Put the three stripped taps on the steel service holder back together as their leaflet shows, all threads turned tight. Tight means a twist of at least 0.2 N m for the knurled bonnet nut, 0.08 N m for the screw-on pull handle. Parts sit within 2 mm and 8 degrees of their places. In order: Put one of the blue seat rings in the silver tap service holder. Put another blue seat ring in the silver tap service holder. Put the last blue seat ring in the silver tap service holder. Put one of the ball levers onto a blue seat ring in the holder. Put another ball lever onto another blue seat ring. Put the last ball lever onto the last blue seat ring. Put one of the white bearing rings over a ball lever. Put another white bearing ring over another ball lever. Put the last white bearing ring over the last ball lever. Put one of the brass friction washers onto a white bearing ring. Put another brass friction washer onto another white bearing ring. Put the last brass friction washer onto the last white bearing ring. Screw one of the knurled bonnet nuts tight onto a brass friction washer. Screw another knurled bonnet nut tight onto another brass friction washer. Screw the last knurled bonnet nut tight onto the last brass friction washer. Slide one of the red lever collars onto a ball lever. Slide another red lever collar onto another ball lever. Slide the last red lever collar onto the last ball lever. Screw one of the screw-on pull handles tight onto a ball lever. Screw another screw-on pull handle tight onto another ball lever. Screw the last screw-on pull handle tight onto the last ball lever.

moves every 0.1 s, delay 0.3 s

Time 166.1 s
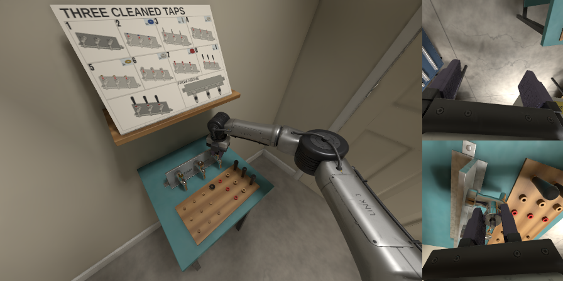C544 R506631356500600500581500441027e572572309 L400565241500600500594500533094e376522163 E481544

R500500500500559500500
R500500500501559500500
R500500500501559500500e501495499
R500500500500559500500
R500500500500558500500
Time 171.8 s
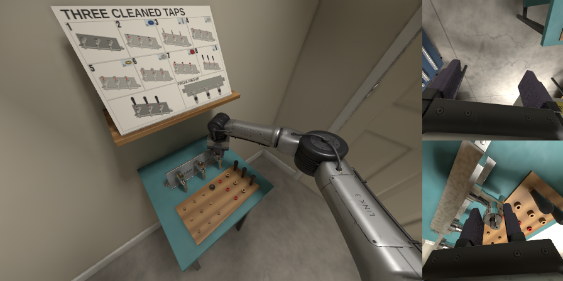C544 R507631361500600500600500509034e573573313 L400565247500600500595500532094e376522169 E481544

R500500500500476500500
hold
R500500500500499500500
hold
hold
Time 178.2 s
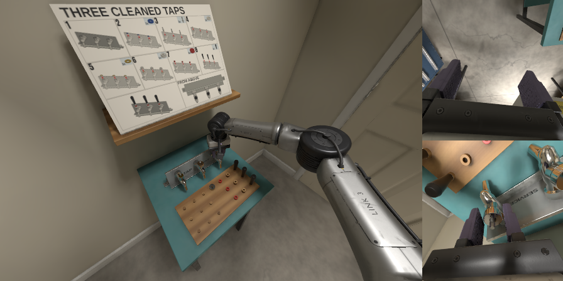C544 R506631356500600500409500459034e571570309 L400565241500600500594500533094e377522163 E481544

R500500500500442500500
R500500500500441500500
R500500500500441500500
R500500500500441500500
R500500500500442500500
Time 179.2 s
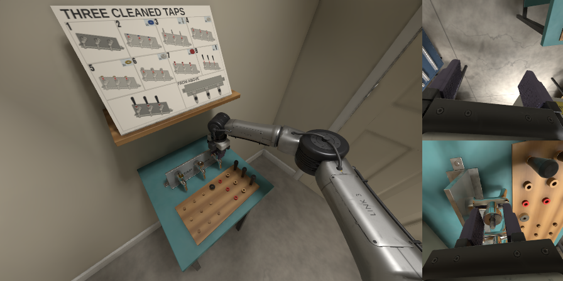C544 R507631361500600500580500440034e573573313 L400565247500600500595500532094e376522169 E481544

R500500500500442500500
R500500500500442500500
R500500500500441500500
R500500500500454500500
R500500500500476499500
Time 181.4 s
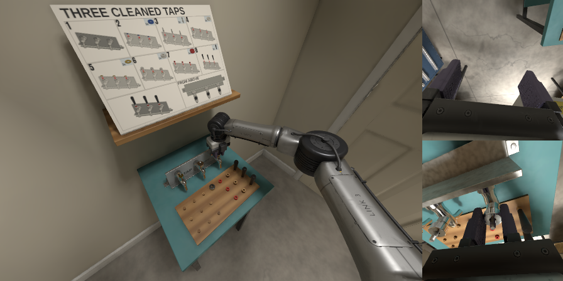C544 R506631356500600500595500531026e572573309 L400565241500600500594500533094e377521163 E481544

R500500500500559500500e500496500 Le501500500
R500500500500559500500
R500500500500559500500
R500500500500559500500
R500500500500559500500
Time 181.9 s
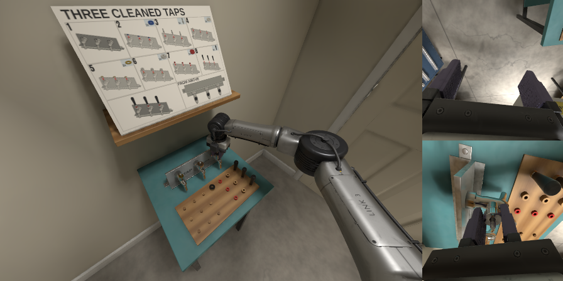C544 R507631361500600500574500433026e572572313 L400565247500600500595500532094e376522169 E481544

R500500500500559500500
R500500500500559500500e499495500
R500500500501559500500
R500500500501559500500
R500500500500559500500
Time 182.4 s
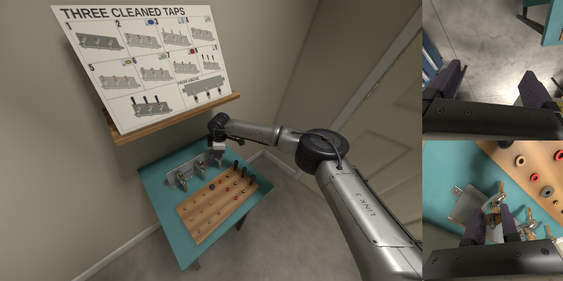C544 R507631361500600500479500402026e572571313 L400565247500600500595500532094e376521169 E481544

R500500500500559500500
R500500500500558500500
R500500500500559500500e498495500
R500500500500559500500
R500500500500559500500
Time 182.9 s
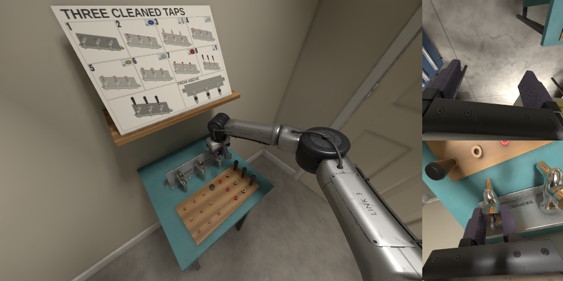C544 R507631361500600500405500469026e572570313 L400565247500600500595500532094e376521169 E481544

R500500500500559500500
R500500500500559500500
R500500500500559500500
R500500500500558500500
R500500500500559500500e498495500
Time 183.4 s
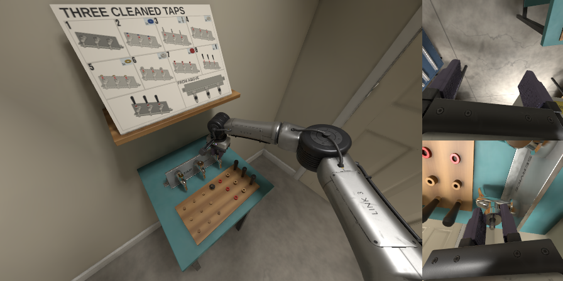C544 R506631356500600500425500566026e571568308 L400565241500600500594500533094e377522163 E481544

R500500500500559500500
R500500500500546500500
R500500500500524500500
hold
hold
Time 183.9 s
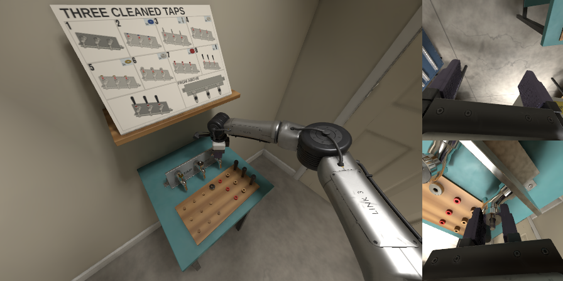C544 R506631356500600500519500598026e570567308 L400565241500600500594500533094e377522163 E481544

hold
R500500500500500500510
R500500500500500500508
hold
hold
hold
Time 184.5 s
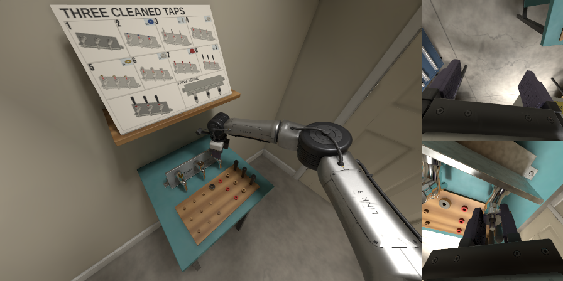C544 R506631356500600500530500595028e570566308 L400565241500600500594500533094e377522163 E481544

hold
R500500500500487500500
R500500500500465500500
R500500500500448500500
R500500500500442500500
R500500500500441500500
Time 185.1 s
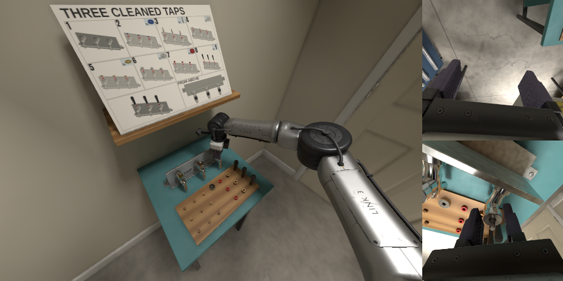C544 R506631356500600500518500598034e570567308 L400565241500600500594500533094e377522163 E481544

R501501500500441500500e501501500
R500500500500442500500
R500499500500442500500
R500500500500441500500
R500500500500441500500
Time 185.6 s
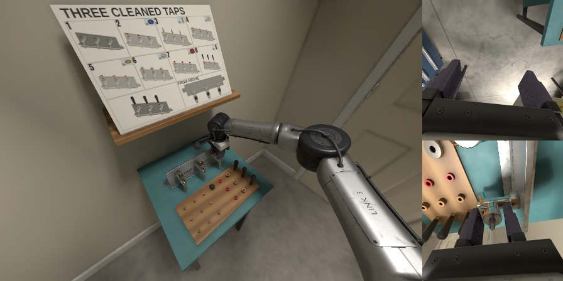C544 R506631356500600500425500567034e571568308 L400565241500600500594500533094e377522163 E481544

R500500500500441500500
R500500500500441500500
R500501500500442500500
R500501500500442500500e500500500
R500500500500441500500
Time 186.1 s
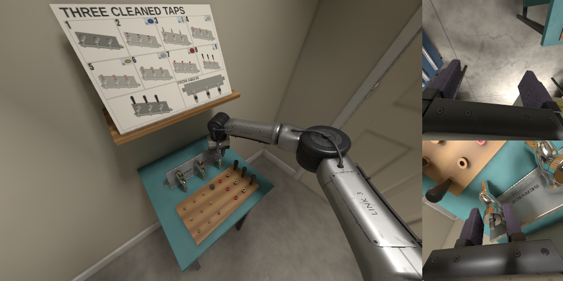C544 R506631356500600500405500469034e571570309 L400565241500600500594500533094e377522163 E481544

R500499500500441500500
R500500500500442500500
R500500500500441500500
R500500500500441500500
R500500500500441500500
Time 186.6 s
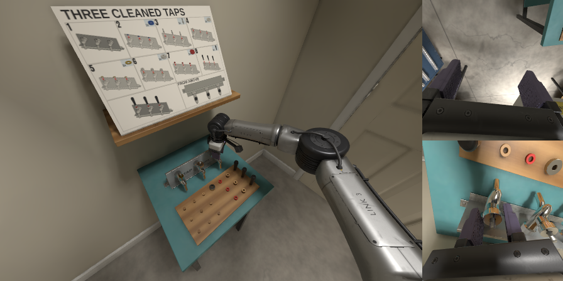C544 R507631361500600500478500403034e573571313 L400565247500600500595500532094e376521169 E481544

R500500500500441500500
R500500500500441500500
R500500500500442500500
R500500500500441500500
R500500500500441500500e499499501
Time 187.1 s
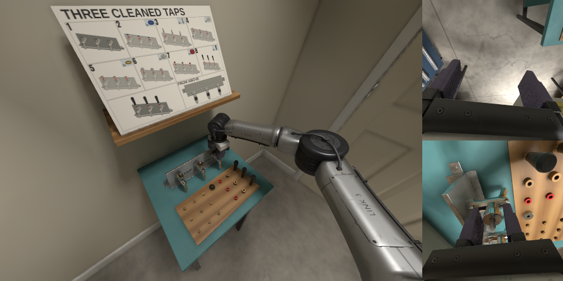C544 R507631361500600500573500432034e573573313 L400565247500600500595500532094e376521169 E481544

R500500500500441500500
R500500500500441500500
R500500500500441499500
R500500500500454499500
R499500500500476500500
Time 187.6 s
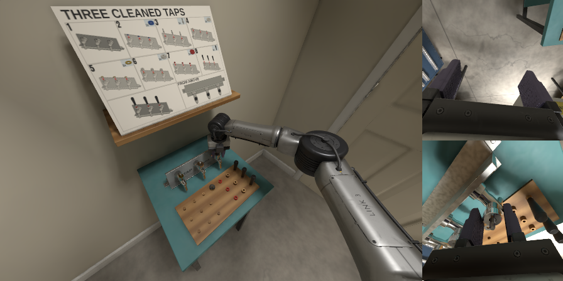C544 R507631361500600500596500529034e573574313 L400565247500600500595500532094e376521169 E481544

hold
hold
R500500500500500500466
hold
hold
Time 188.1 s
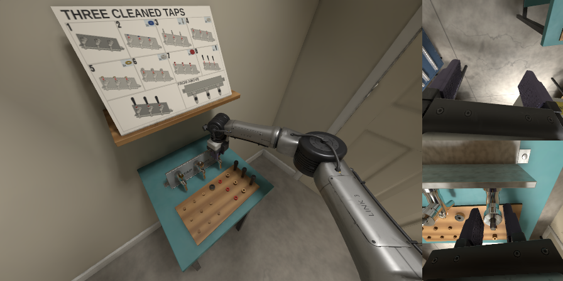C544 R507631361500600500568500573034e573574313 L400565247500600500595500532094e376521169 E481544

hold
hold
hold
R500500500500504500500
R500500500500522500500
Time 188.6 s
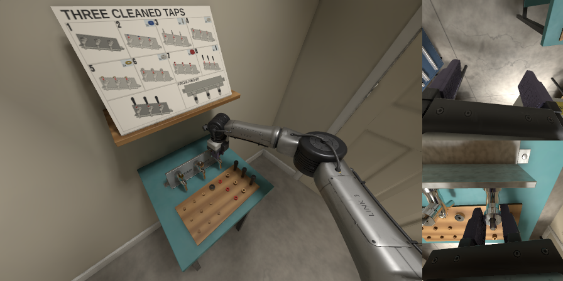C544 R507631361500600500568500573027e573574313 L400565247500600500595500532094e376521169 E481544

R500500500500541500500
R500500500500551500500
R500500499500553500500e500496500 Le501500500
R500500499500554500500
R500500499500554500500
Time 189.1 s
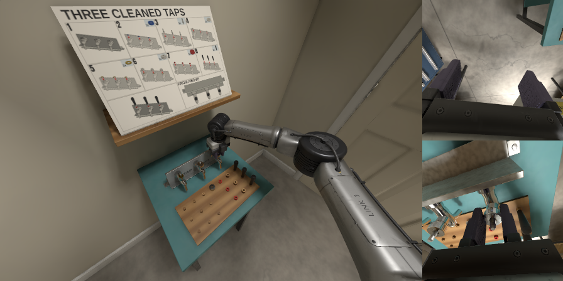C544 R507631361500600500594500534027e573574313 L400565247500600500595500532094e376521169 E481544

R500500499500554500500
R500500499500554500500
R500500499500554500500
R500500499500554500500e499496500
R500500499500554500500
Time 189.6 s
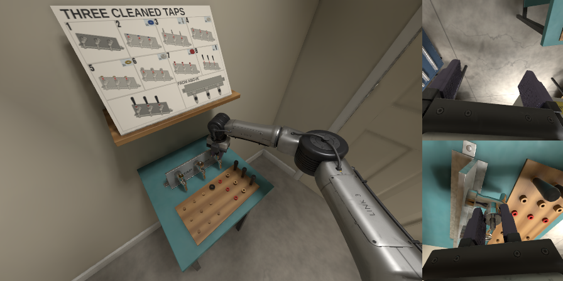C544 R507631361500600500582500442026e573573313 L400565247500600500595500532094e376521169 E481544

R500500499500554500500
R500500500500554500500
R500500500500555500500
R501501500500555500500
R501501500500555500500
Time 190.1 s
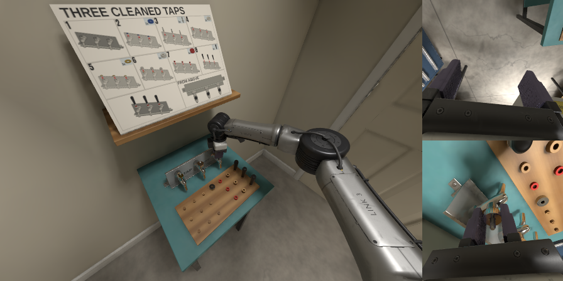C544 R506631356500600500501500400027e572572308 L400565241500600500594500533094e377521162 E481544

R501501500501555500500e500496500
R500500500501555500500
R500500500500555500500
R500500500500552500500
R500500500500533500500
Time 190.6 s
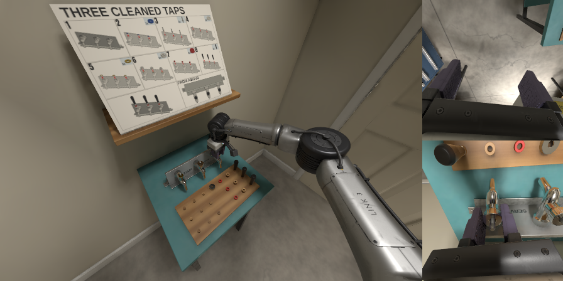C544 R506631356500600500419500442028e572570309 L400565241500600500594500533094e377521163 E481544

R500500500500514500500
hold
hold
R500500500500500500512
hold
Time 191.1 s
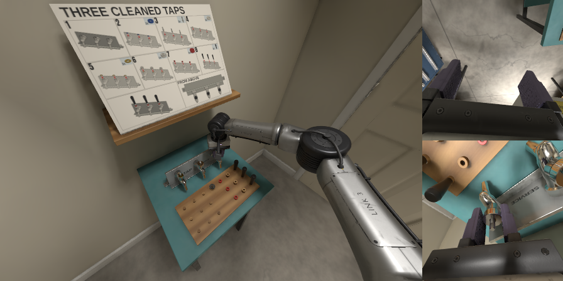C544 R506631356500600500401500487027e572570309 L400565241500600500594500533094e377521163 E481544

hold
hold
R500500500500497500500
R500499500500479500500
R500498500500459500500
R500498500500448500500e500498500
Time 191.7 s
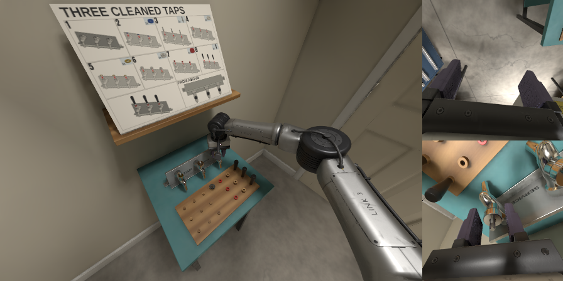C544 R506631356500600500401500487039e572570309 L400565241500600500594500533094e377521163 E481544

R500498500500446500500
R500497500500445500500
R500498500500446500500
R500498500500446500500
R500498500500446500500
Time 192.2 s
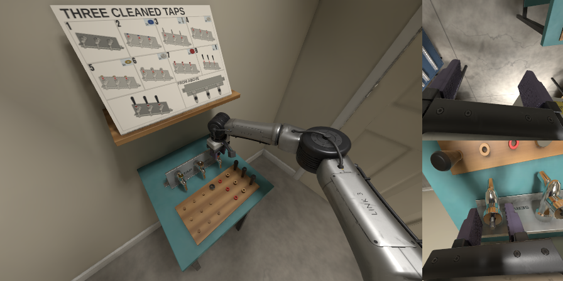C544 R507630361500600500437500422039e573570313 L400565247500600500595500532094e376521169 E481544

R500498500500446500500
R500498500500445500500
R500498500500446500500
R500498500500446500500
R500498500500446500500
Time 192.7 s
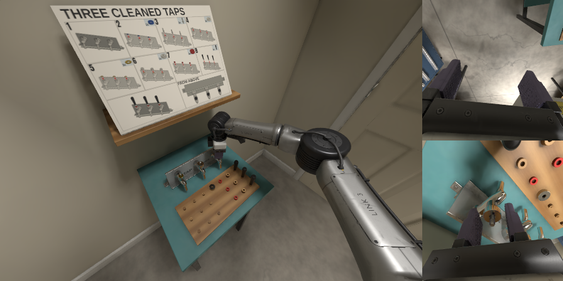C544 R507629361500600500528500404039e573571313 L400565247500600500595500532094e376521169 E481544

R500497500500449500500e500497500 Le501500500
R500494499500464500500 Le499503501
R499491498500481500500
R498491494500490500500
R497493489500490500500
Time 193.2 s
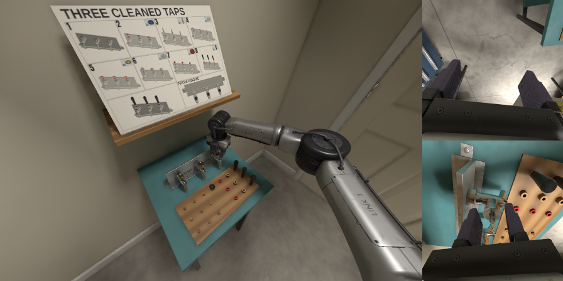C544 R508628361500600500593500465039e573571313 L400565247500600500595500532094e376521169 E481544

R497500482500487500500
R496507477500484500500
R495511473500482500500
R493512472500481500500
R493512472500481500500
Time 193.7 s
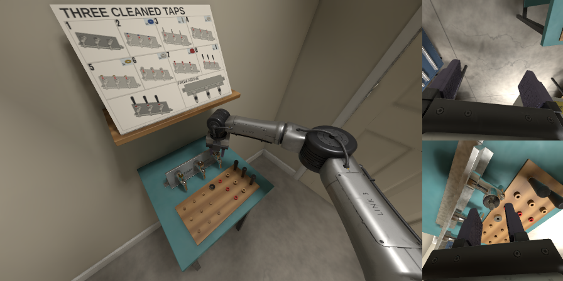C544 R505625350500600500599500488039e575570308 L400565241500600500594500533094e377522163 E481544

R494512472499481500500
R494512472499481500500
R494514473500481500500
R494518476500481500500
R496521479500481500500
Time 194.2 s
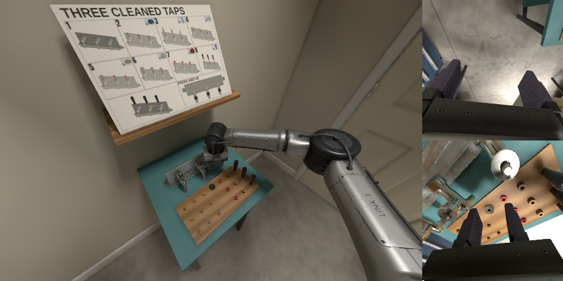C544 R502632336500600500598500522039e578572308 L400565241500600500594500533094e377522163 E481544

R497523485500483500500
R498522491500485500500
R499517496500489500500
R500511499500493500500
R500506500500496500500
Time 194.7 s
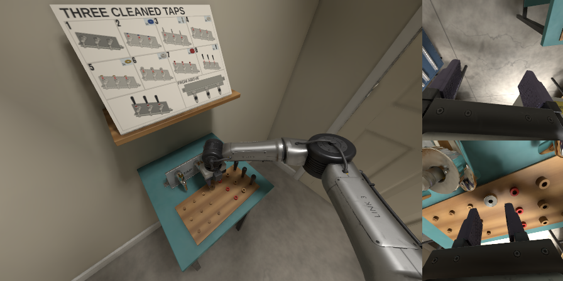C544 R500642325500600500585500552039e578578308 L400565241500600500594500533094e377522163 E481544

R500503500
R500501500500499500500
hold
hold
R500508500
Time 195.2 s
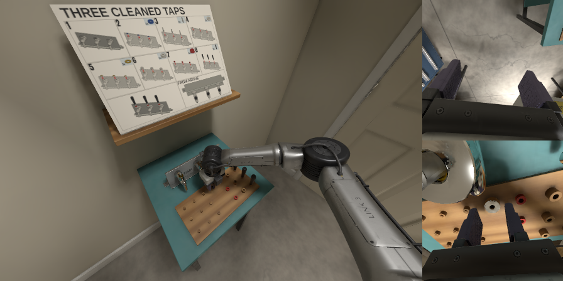C544 R500646324500600500580500560039e577579308 L400565241500600500594500533094e377522163 E481544

R499516500e497505500
R499518499
R499513500
R500508500
R500505500
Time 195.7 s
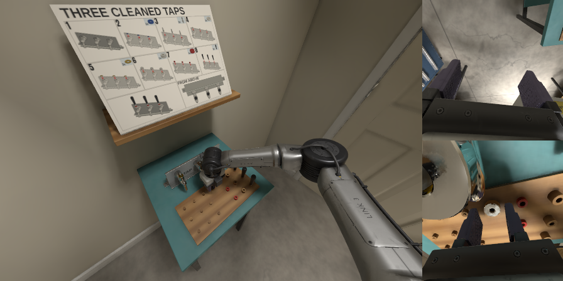C544 R500649324500600500580500561039e577581308 L400565241500600500594500533094e376522163 E481544

R500502500
hold
hold
R500500500500500500461
hold
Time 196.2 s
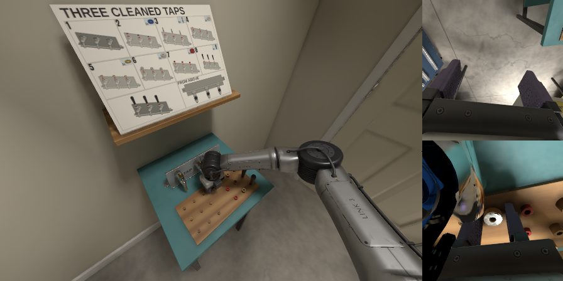C544 R499653324500600500580500561039e576582308 L400565241500600500594500533094e377522163 E481544

R500500500
hold
hold
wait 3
R500494500
R500484500
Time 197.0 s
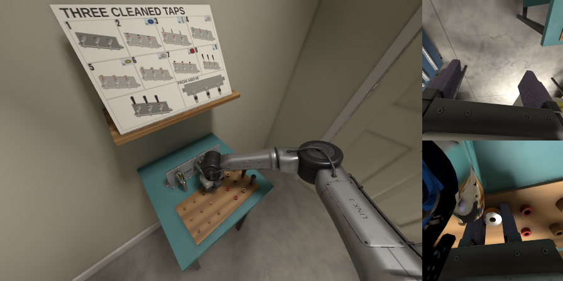C544 R499653324500600500580500561027e576582308 L400565241500600500594500533094e377522163 E481544

R497470500
R492458501
R481453501
R468455501501500501500
R457461501502500501500
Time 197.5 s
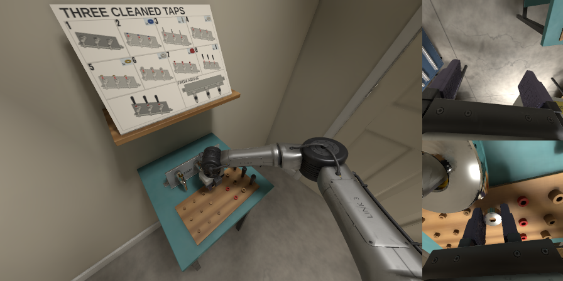C544 R498642324500600500580500560027e576577308 L400565241500600500594500533094e376522163 E481544

R451468502503500502500
R451475502
R455481501502500502500e458490497
R465489501502500502500e469491496
R478499501e481498497
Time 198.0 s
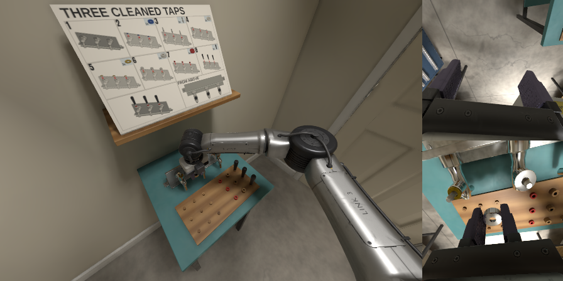C544 R477624325498600503580500560027e558569309 L400565241500600500594500533094e377522163 E481544

R489505501
R496505500
R499503500
R500502500
R500501500501500500500
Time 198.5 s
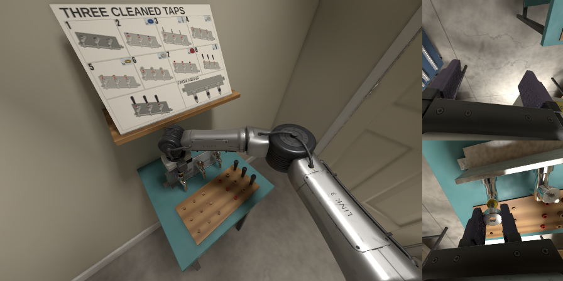C544 R466622325496600505580500560027e548568307 L400565241500600500594500533094e377522163 E481544

R500500500
hold
R500501501498500499500
R500504500495500497500
R500508500495500496500
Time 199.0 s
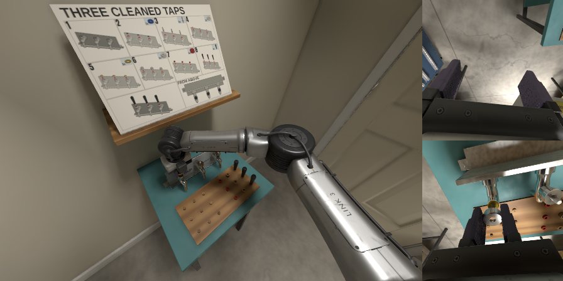C544 R466623325496600506580500560027e548568307 L400565241500600500594500533094e377522163 E481544

R500511500
R500513500499499499500
R500512500
R500510500500500500500
R500507500
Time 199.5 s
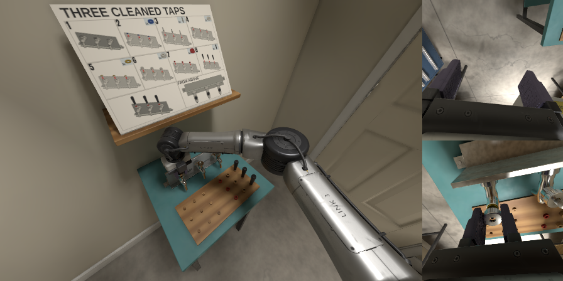C544 R466627325500600500579500561027e545571307 L400565241500600500594500533094e377522163 E481544

R500504500
hold
hold
R500502500500523500500
R500502500500545500500
R500502500500557500500
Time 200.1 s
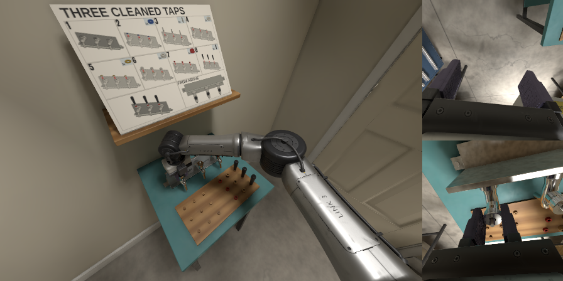C544 R466630325500600500579500561027e545572307 L400565241500600500594500533094e377522163 E481544

R500502500500557500500
R500502500500558500500
R500502500500558501500
R500502500500558501500e501496500
R500502500500558500500
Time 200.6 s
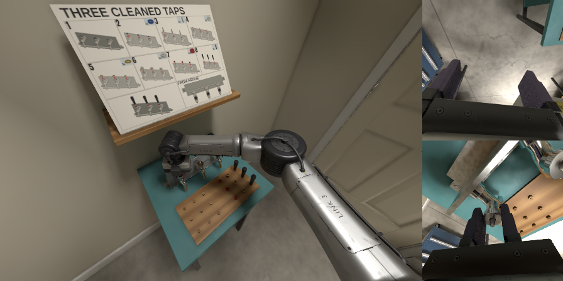C544 R466630325500600500599500486027e545572307 L400565241500600500594500533094e377522163 E481544

R500502500500558500500
R500502500500558500500
R500502500500558500500
R500502500500558500500
R500502500500558500500
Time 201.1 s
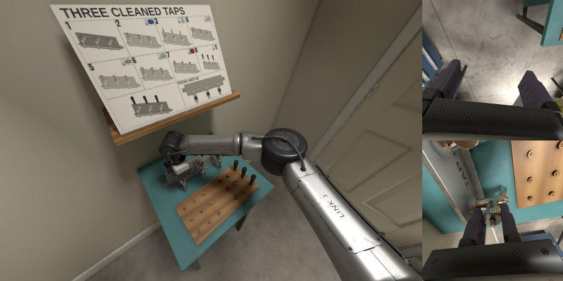C544 R467630325500600500540500408027e545570307 L400565241500600500594500533094e376522163 E481544

R500502500500558500500
R500502500500558500500e499494499
R500502500500558500500
R500502500500558500500
R500502500500558500500
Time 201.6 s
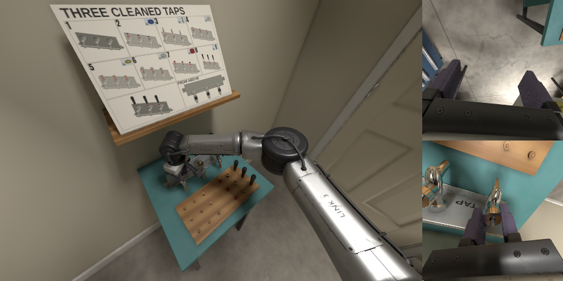C544 R467630325500600500443500418027e545569307 L400565241500600500594500533094e377522163 E481544

R500502500500558500500
R500502500500558500500
R500502500500558500500
R500502500500558500500
R500502500500558500500
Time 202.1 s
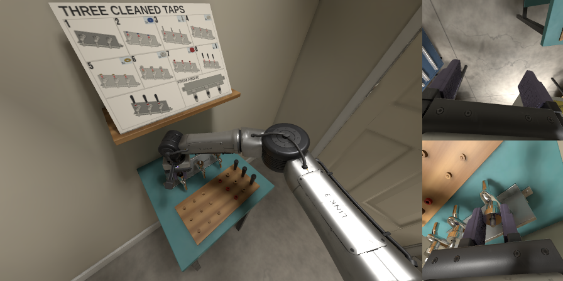C544 R466629325500600500400500505027e544566306 L400564241500600500594500533094e377522163 E481544

R500502500500558500500
R500502500500558500500
R500502500500554500500
R500502500500535500500
R500502500500515500500
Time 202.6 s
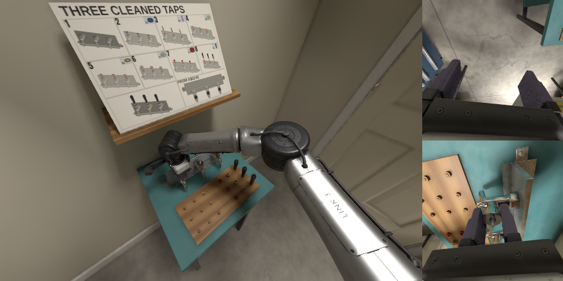C544 R466629325500600500443500582027e544564306 L400564241500600500594500533094e377522163 E481544

hold
hold
R500502500500500500510
R500502500500500500507
hold
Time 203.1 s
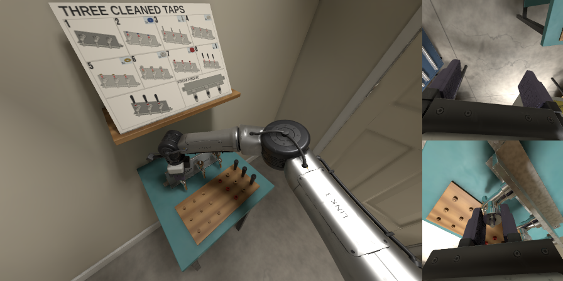C544 R466629325500600500492500600027e543563306 L400564241500600500594500533094e377522163 E481544

hold
R500500500500496500500
R500500500500477500500
R500500500500456500500
R500500500500444500500e500502501
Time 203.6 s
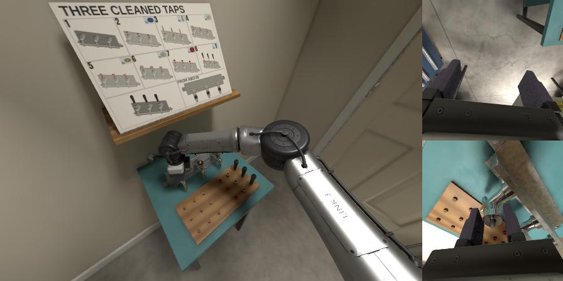C544 R466630325500600500490500599034e543563306 L400564241500600500594500533094e377522163 E481544

R500500500500442500500
R500499500500441500500
R500501500500441500500
R500500500500441500500
R500500500500441500500
